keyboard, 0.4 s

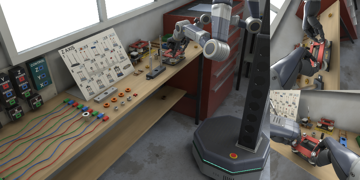R 265 618 1527, -25 85 -46, -87 1 49, 4, tips 15 33 124, 15 60 126, 6 44 71, -10 40 62, -21 39 56. L 197 617 1445, -24 97 -2, 4 -1 -100, 3, tips 15 -34 124, 15 -61 126, 6 -44 71, -10 -40 62, -21 -39 57. Base. Camera 698, -4 51 86, 100 8 0

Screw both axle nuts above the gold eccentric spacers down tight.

R> d1 r1 s1 e25 j1 x4 middle 0 0 -3 ring 0 0 -3 little -1 1 -3 L> a1 r1 e27 x3 middle 0 0 -3 ring 0 -1 -3 little 0 -1 -4
